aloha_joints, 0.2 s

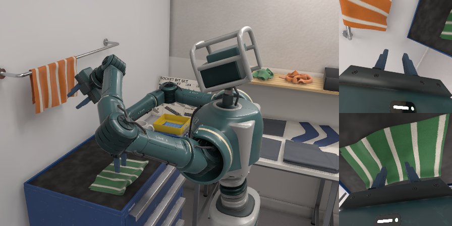R joints 93 11 -103 84 -85 78 70, 465 4 202, -1 1 -100, 4 -100 -1, 49. L joints 133 49 -95 107 -97 81 149, 517 205 564, 76 0 -65, -65 0 -76, 40. Torso joints 480. Base. Camera -194 1126 973, 34 -86 -37, -93 -37 2
[2.316, 0.853, -1.666, 1.872, -1.700, 1.417, 2.598, 0.36, 1.628, 0.198, -1.791, 1.473, -1.484, 1.365, 1.215, 0.45, 0.480, 0.000, 0.000, 0.000]

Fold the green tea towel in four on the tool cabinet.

[2.316, 0.853, -1.666, 1.872, -1.700, 1.416, 2.598, 0.36, 1.608, 0.191, -1.804, 1.464, -1.502, 1.347, 1.210, 0.45, 0.480, 0.000, 0.000, 0.000]
